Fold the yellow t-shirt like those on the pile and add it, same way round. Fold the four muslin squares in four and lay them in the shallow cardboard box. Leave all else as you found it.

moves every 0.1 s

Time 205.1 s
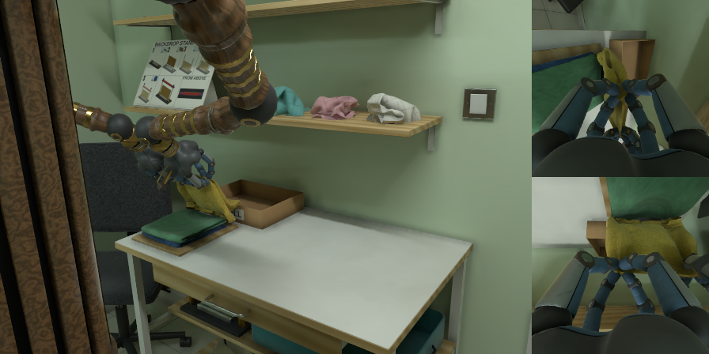C515 R445599612543569558474449582011t500485675i512498673m501515675r487501674e492525505 L417599633544569557473449582012t500517676i511497673m498486674r485504675e299504559

hold
hold
R501499498
hold
hold
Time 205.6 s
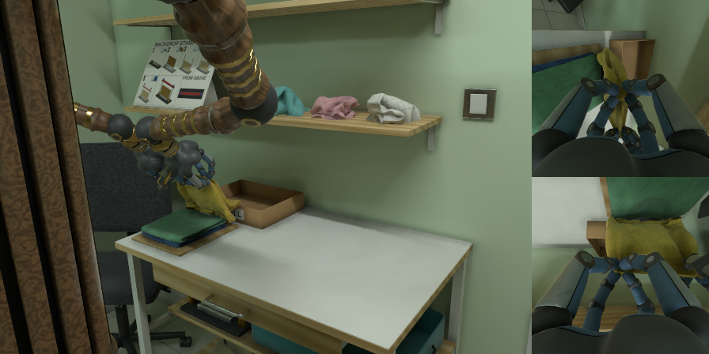C515 R445599612543569558474449582011t500485675i512498673m501515675r487501674e492525505 L417599633544569558473449582012t500517676i511497673m498486674r485504675e299504559

hold
R500499498 L500499498
R498499495 L498499496
R495499492 L495499492
R492499488 L492499489
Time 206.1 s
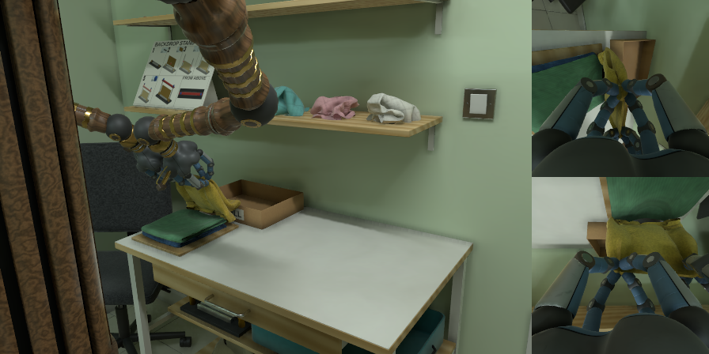C515 R444599610543569558474449582011t500485675i512498673m501515675r487501674e492525505 L416599632544569558473449582012t500517676i511497673m498486674r485504675e298504557

R490500485501500499500 L490500486
R490501485 L490500486501500499500
R491501487 L491501487
R492502487500500499500 L491502488
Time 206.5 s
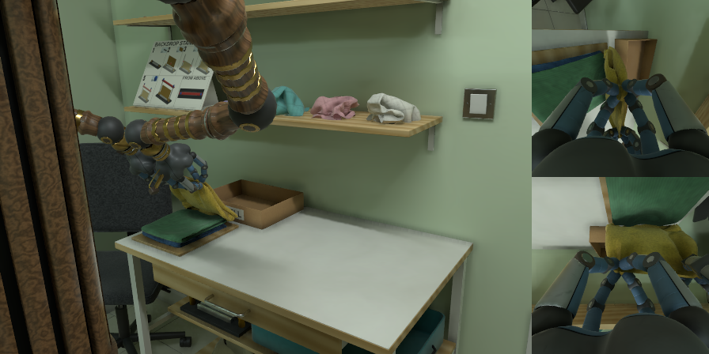C515 R439600605544568558473448581011t500485675i512498673m501515675r487502674e491528503 L412600626544568558473448581012t500517676i511497673m498486674r485504675e293505551

R493503488 L492503488
R492506489501500499500e493502500 L492505489501500500500
R492508489e492502500 L492508489
R493510489e492505499 L492511490501500499500
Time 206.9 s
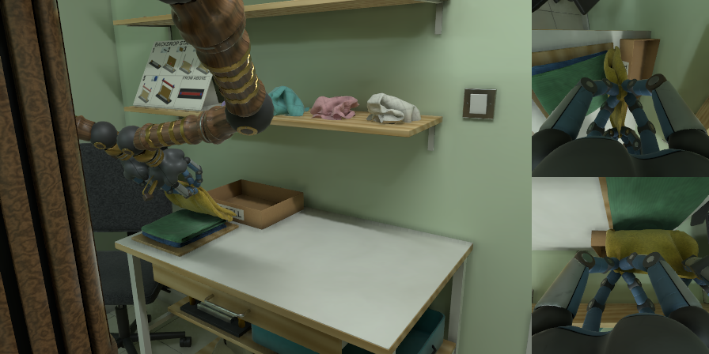C515 R436603600545567559472448581011t500485675i512498673m501515675r487502674e489529502 L408602621544568559473448581012t500517676i511497673m498486674r485504675e290508546

R494512490501500499500e491506498 L493512491
R494513490 L493513491501500499500
R494514490501500500500 L493514491
R494514490501501500500 L493514491501500499500
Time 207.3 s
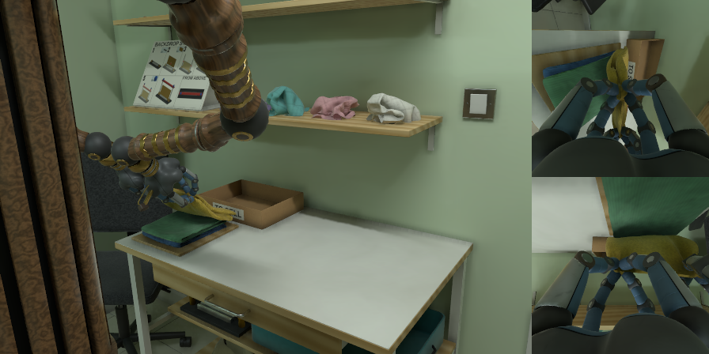C515 R433609596545566560472447580011t500485675i512498673m501515675r487502674e486533501 L405609618545566559472447580012t500517676i511497673m498486674r485504675e288514539

R494513491501500499500 L494513491
R494512491 L493513491501500500500
R494513491 L494512491
R494513491 L493512491e499506492
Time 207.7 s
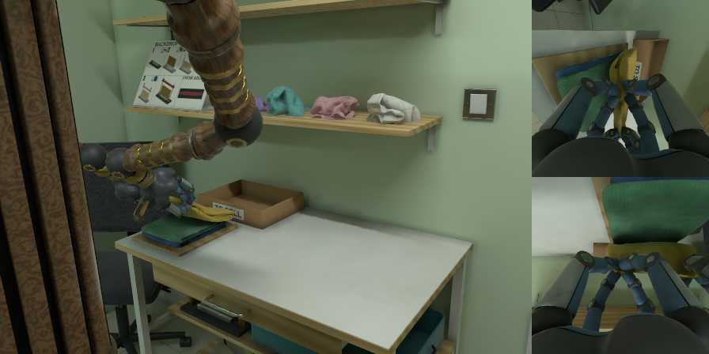C515 R430615593546565560472447580011t500485675i512498673m501515675r487502674e483536499 L402615614546565560472446580012t500517676i511497673m498486674r485504675e288519532

R494512491501500500500 L494512491e499502496
R494512491 L494512492501500499500e500503496
R494512491 L494513492e500503497
R495513491 L493513492e500502499
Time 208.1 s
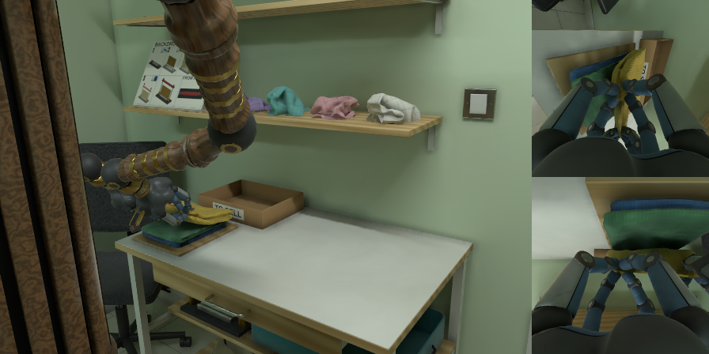C515 R427621590546565560472446579011t500485675i512498673m501515675r487502674e479538497 L400621611546565561471446579012t500517676i511497673m498486674r485504675e287521530

R495512491 L494512492e501501501
R495511492501500499500 L495511493e501501500
R496510493 L496509494e502503499
R498508494 L496507495e501501501
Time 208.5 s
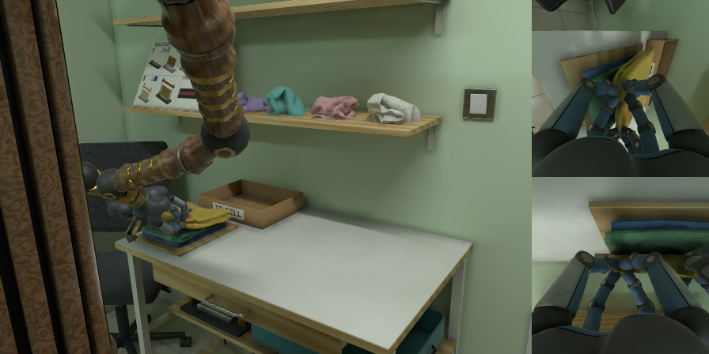C515 R425626587547564561471446579011t500485675i512498673m501515675r487502674e476541495 L397627608547565561472446579012t500517676i511497673m498486674r485504675e288522529

R498504496 L498504496501500500500e501499503
R499501498 L499502498e501499503
Le501500502
hold
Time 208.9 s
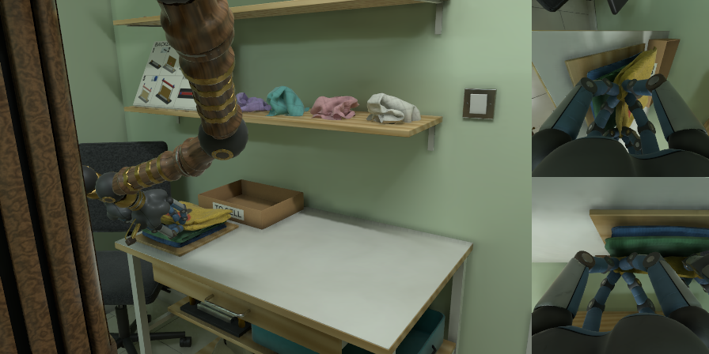C515 R425628586547564561471446579011t500485675i512498673m501515675r487502674e475541495 L397628607547564561471446579012t500517676i511497673m498486674r485504675e288521529

hold
hold
R500499498
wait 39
R499501496 L498500497
R498502494499500501500 L496502495499500501500
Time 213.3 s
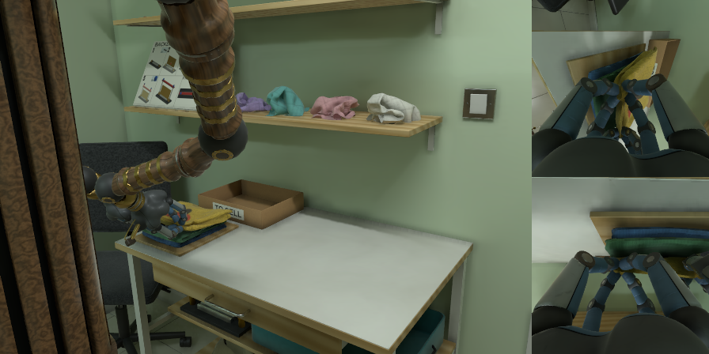C515 R424629585546564561471446579011t500485675i512498673m501515675r487502674e475541495 L396629607546564561472446579012t500517676i511497673m498486674r485504675e288521529

R496503493m499475483 L495503494498500501500
R496504493499501502500 L495503493498500501500
R496504493 L496503495499500501500
R498501496499500501500 L498501497
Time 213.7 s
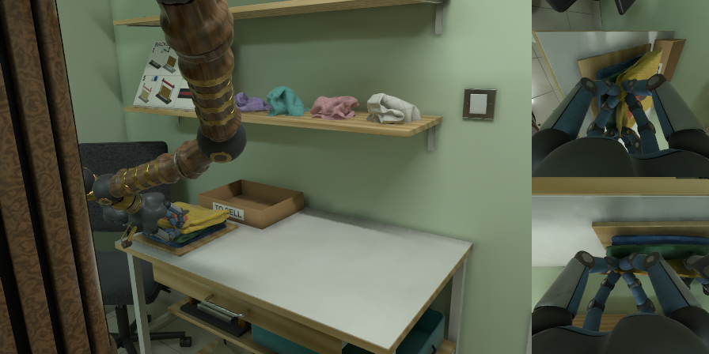C515 R422630583545566559473447580011t500485675i512498673m501515675r487502674e474542494 L394630605546566559472447580012t500517676i511497673m498486674r485504675e287520530

R500500497
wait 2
Rt500515491i479502486m499476484 Lt500483490i480503487m502523485r524496484
Rt500514491i480502487m499477485r520498486 Lt500485491i482503489m502521487r522496486
Rt500512493i483502490m499480488r516498489 Lt500488493i486503492m502517490r518496489
Rt500508495i488502493m499485491r512498492 Lt500492496i492503496m502512494r513496493
Rt500507496i490502495m499487493r510498494 Lt500493497i494503497m502509496r510496495
Rt500503498i495502498m499492496r505498497 Lt500496498i498503499m502505497r506496497
Rt500497502i504502503m499501501r496499502 Lt500502500i506503502m501497500r498496500
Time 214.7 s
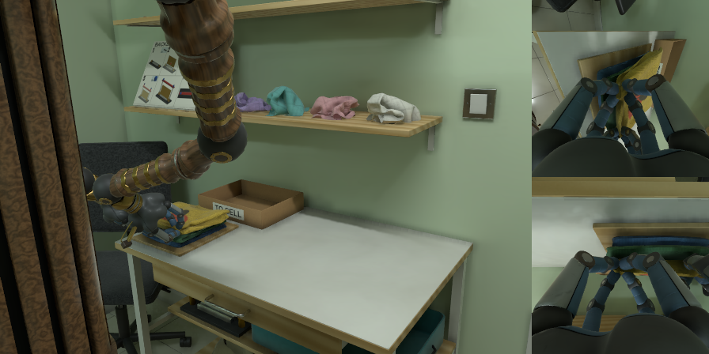C515 R422631583545567559473447580012t500484675i513498674m500516675r487501674e474542494 L394630605546567559472447580014t500518677i512497674m499484676r484503676e287520530

Rt500492503i511502505m500508503r490499504 Lt500506502i512503505m501492503r492497503
Rt500492503i511502504m500509503r489499504 Lt500507502i511503504m500492503r491498503
Rt500492503i510502503m500508503r492499503 Li509502503m500494502r492499502
Rt500492502i509502502m500505501r494499501 Lt500503500i508501502m500493502
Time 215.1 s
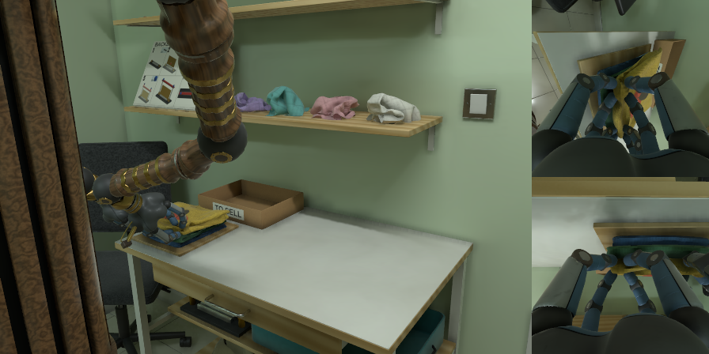C515 R423630583545567559473447580027t500478678i523500678m500525679r476500678e474542494 L394630605545567559472447580027t500525679i523500678m500478678r476500679e287520530

R500499499t500491502i509501502r496500501 L500499498t500503500i508500501m501491502r497500500
R500499498t500491503i509500502m500502500e498497503 L500498498i507500501m501491502
R500498498t500491502i509500502m500503500r496500501 L499498499t500504500i508499501m501489502r497500500
R500498498t500492502i509499501m500503500r496500500 L499498499i502499500r497500500
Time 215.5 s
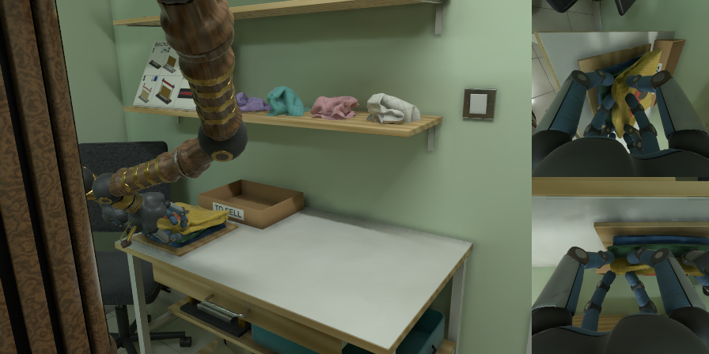C515 R422630583545567559473447581039t500469680i531501679m500528679r472500679e475542494 L394630605546567559472447580037t500528679i531501680m499472678r473500679e287519530

R500498498t500492501i508499501m500504500r496500500 L499498498t500504500i501499499m501489502r496500500
R500498498t500495500i506499500r497500500 L500498498m502490502r496500500
Rt500501499i505499500m500503500 L500498498t500503500m502491502
Rt500504499i502499500r498500500 L500498498
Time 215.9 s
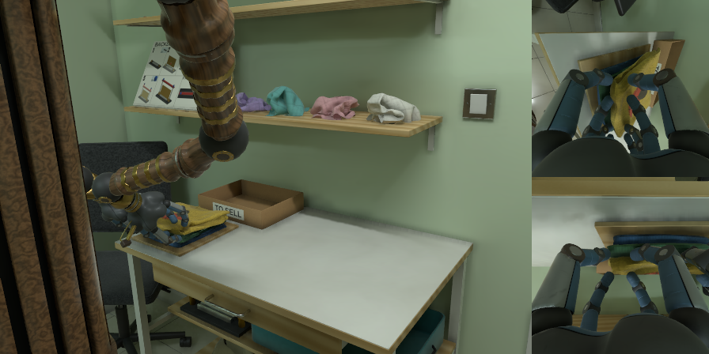C515 R422629582545567559473447580049t500463680i537500679m500532679r468500679e475542494 L394629605546567559472447580047t500532679i532500679m499466679r468500679e286519529

Rt500504499 Lt500501500m502494501
Rt500503499i499499500
Ri498499500 Lm503496501
Ri497500500 Lm503497501
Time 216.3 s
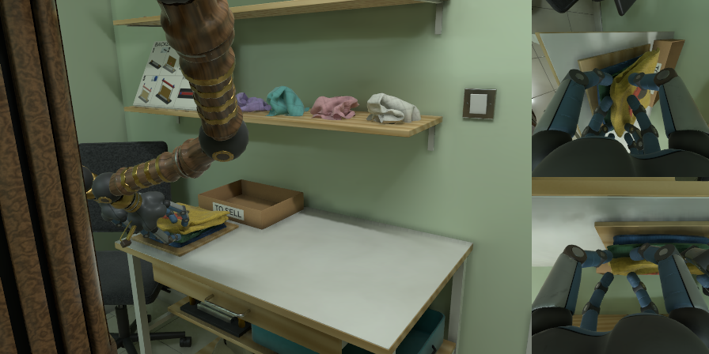C515 R422629582545567559473447580046t500467679i537499679m500533679r467500679e475542494 L394629604546567559472447580050t500533679i532500679m499464679r468500679e286519529

R501498498i496500500 L500499499500500501500m503498501
Lm503499502
R500499499
L500500499500500500500m502500501
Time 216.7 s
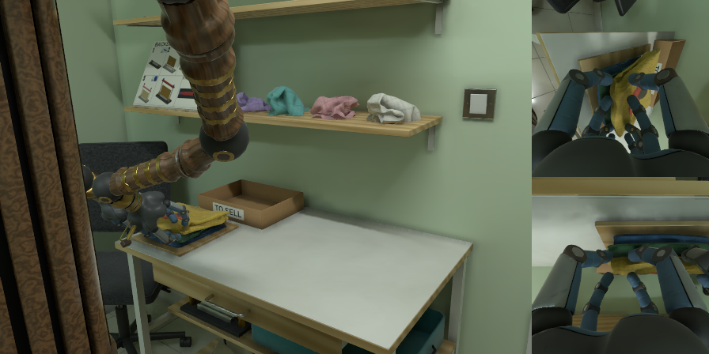C515 R423629582545567559473447580045t500467679i533500679m500533679r467500679e475542494 L394629604545567559473448581049t500533679i532500679m500464680r468500679e286518530

Lm502500500
Lm502501500
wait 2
Lm502500500
Lm501500500
hold
R500497498 L500497498m501500500
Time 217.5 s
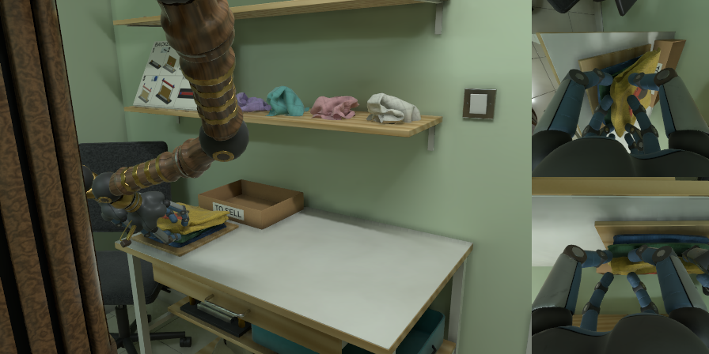C515 R422629582545567559473447580045t500467679i533500679m500533679r467500679e475542494 L393629604545567559473448581047t500533679i532500679m501467679r468500679e286518530

R499492497499500501500 L499492497499500501500
R499486495498500502500 L498487497498500502500m499501500
R499480494497500502500 L498481496497500503500
R500477494496500502500 L499478496496500503500
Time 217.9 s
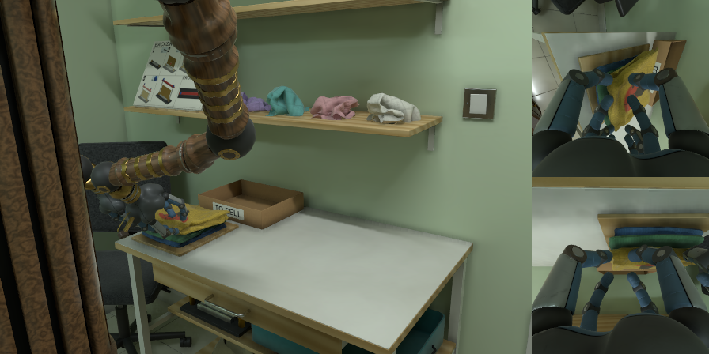C515 R422623580543570557474450582046t500467679i533500679m500533679r467500679e479541495 L392623603543571556474450583046t500533679i532500679m501467679r468500679e285510536

R502477495496500502500e512492506 L499478497497500503500
R504479496497499502500e512492505 L501478498498500502500
R506480495497499501500e513494503 L502478499498500502500
R507480494497499501500e513494502 L502479500498500502500
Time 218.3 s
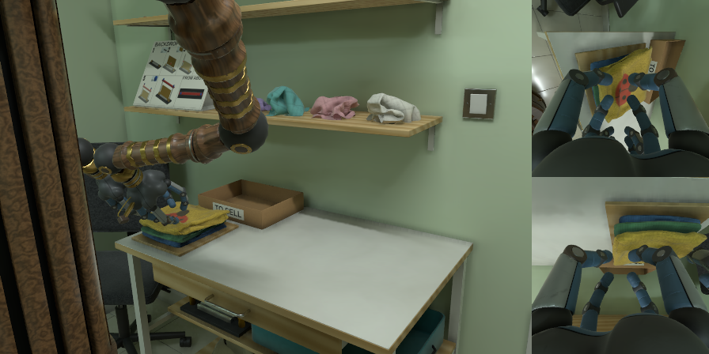C515 R424614578540574553474454585046t500467679i533500679m500533679r467500679e486538496 L393614603540574553476452585046t500533679i532500679m500467679r468500679e285498544

R510480493497499501500 L503480499498501502500
R512481493496499501500 L504480499498501502500
R514482492496499501500 L505480499498500501500
R516482492497499501500 L506480500498500501500e506480514
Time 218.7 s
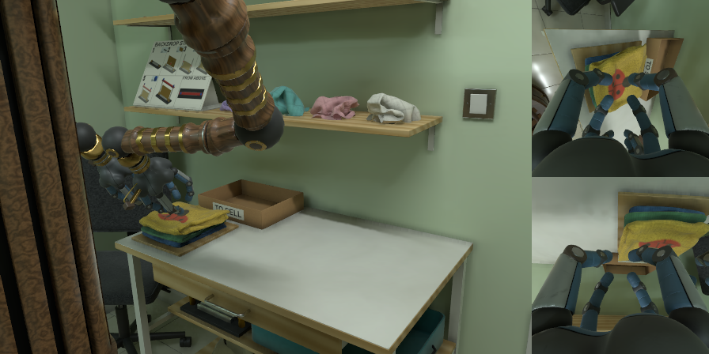C515 R429605576538578550473458586046t500467679i533500679m500533679r467500679e495537495 L394605603539577551477455586046t500533679i532500679m500467679r468500679e286488551

R518483491497500501500 L507481500498500502500e508480516
R520484491497500501500 L508482500498500502500
R522484491497499501500e523493496 L509482501498500502500
R524485491497499501500 L509483502498500502500
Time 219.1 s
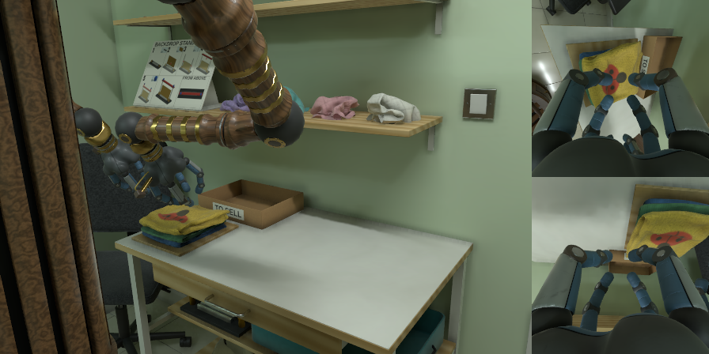C515 R438598572535581547472461588046t500467679i533500679m500533679r467500679e505535493 L398597604537580548478457588046t500533679i532500679m500467679r468500679e290478558

R523488492497499501500 L509485502498500501500
R519491494497499500500 L508488501499500501500
R514493495498500500500 L506490501499500501500
R510495496 L504494501
